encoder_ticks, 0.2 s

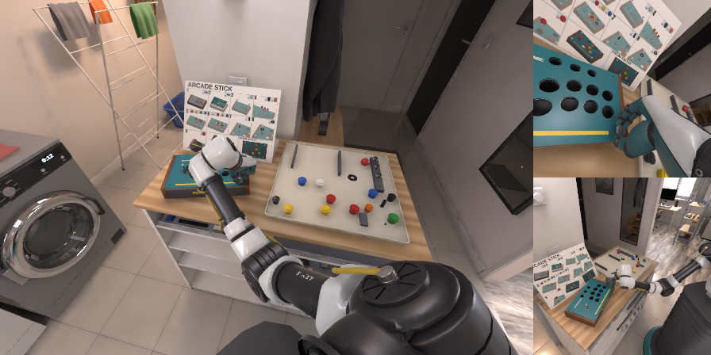R joints 35 1 82 -31 -95 53, 564 -329 75, 1 1 -100, 47 -88 0, 13, tips 15 34 123, 24 61 125, 6 62 125, -10 41 57, -21 41 53. Torso joints 364. Base. Head -38 42. Camera 72 -54 611, 57 -46 -69, -61 -79 2
2450,2064,2984,1700,969,2654,13,15,34,123,24,61,125,6,62,125,-10,41,57,-21,41,53,364,0,0,2048,1617,2526

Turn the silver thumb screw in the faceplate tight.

2531,2038,2827,1606,871,2912,0,16,46,120,22,55,123,6,54,122,-10,41,57,-21,41,51,364,0,0,2048,1617,2526
